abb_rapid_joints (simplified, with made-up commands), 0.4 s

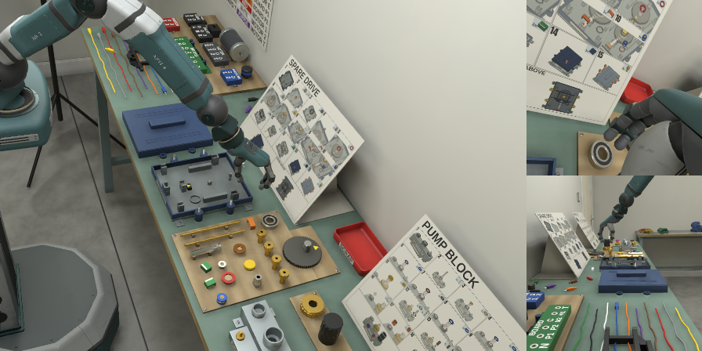R joints 32 41 95 6 0, 610 -324 110, 1 0 -100, 85 -53 1, 42, tips 15 18 124, 24 75 125, 6 76 125. Torso joints 677. Base. Camera 136 -1300 1109, 34 66 -67, 93 -35 12
MoveAbsJ [31.9,40.7,95.5,6.3,0.1], v10, fine, tool0;
g_MoveTo 42.3;
Set_thumb [15.2,18.4,124.1];
Set_index [23.7,75.3,125.2];
Set_middle [6.1,76.1,124.9];
Set_torso [676.7];
Set_base [0.0,0.0,0.0];

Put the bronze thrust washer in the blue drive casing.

MoveAbsJ [40.3,46.9,88.8,6.1,0.1], v300, fine, tool0;
g_MoveTo 42.9;
Set_thumb [15.3,17.4,124.2];
Set_index [23.7,75.5,125.0];
Set_middle [6.1,76.3,125.0];
